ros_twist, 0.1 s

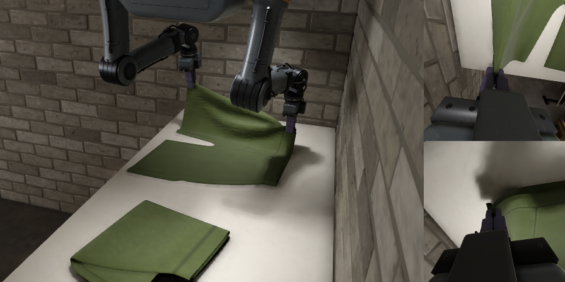R 368 -255 87, 17 0 -99, -99 0 -17, 6. L 400 176 188, 17 0 -98, -98 0 -17, 10. Base. Camera -977 -507 658, 83 35 -43, 40 -91 3

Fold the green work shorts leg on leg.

right_twist: {linear: {x: -0.023, y: 0.000, z: 0.022}, angular: {x: 0.02, y: -0.11, z: 0.00}}
right_gripper: {position: 0.007}
left_twist: {linear: {x: -0.095, y: 0.000, z: 0.050}, angular: {x: 0.00, y: -0.08, z: 0.00}}
left_gripper: {position: 0.006}
cmd_vel: {linear: {x: 0.000, y: 0.000}, angular: {z: 0.00}}
